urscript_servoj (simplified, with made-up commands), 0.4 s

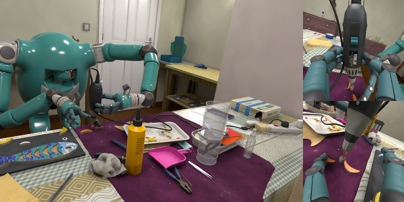R joints 48 21 -38 127 -16 -67 109, 533 11 41, 89 35 -30, 44 -84 32, 126, tips 0 -74 145, 12 74 147, -12 74 146. L joints 123 62 -122 85 43 63 149, 557 38 140, -6 -100 0, -97 6 25, 39, tips 0 28 145, 12 -29 146, -12 -28 146. Torso joints 335. Base. Camera 1338 -272 450, -76 57 -32, 57 82 11
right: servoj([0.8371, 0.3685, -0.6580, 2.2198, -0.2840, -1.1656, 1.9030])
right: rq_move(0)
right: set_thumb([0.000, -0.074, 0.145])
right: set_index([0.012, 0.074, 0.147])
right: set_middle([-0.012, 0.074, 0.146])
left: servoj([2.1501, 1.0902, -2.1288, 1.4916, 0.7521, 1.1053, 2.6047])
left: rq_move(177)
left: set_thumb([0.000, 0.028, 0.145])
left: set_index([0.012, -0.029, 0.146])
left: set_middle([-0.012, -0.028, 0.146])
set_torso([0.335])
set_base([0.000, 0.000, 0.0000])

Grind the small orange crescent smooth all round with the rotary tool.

right: servoj([0.8691, 0.3797, -0.6654, 2.2232, -0.2721, -1.2107, 1.8866])
right: set_thumb([0.000, -0.077, 0.144])
right: set_middle([-0.012, 0.074, 0.147])
left: servoj([2.1879, 1.0609, -2.1162, 1.4181, 0.7501, 1.1228, 2.6861])
left: rq_move(206)
left: set_thumb([0.000, -0.003, 0.131])
left: set_index([0.012, -0.002, 0.137])
left: set_middle([-0.012, -0.001, 0.137])
set_base([0.000, 0.000, -0.0001])
